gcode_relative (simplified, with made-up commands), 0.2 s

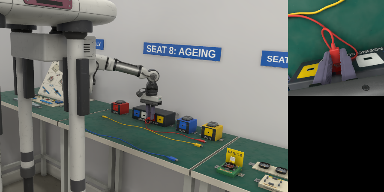R 752 33 44, -1 -1 -100, -1 100 -1, 16. Base. Camera -433 -840 466, 77 60 -21, 62 -78 5

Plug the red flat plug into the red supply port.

G91 G1 X6.4 Y0.1 Z0.2 A0.0 B0.0 C0.0 S0.1
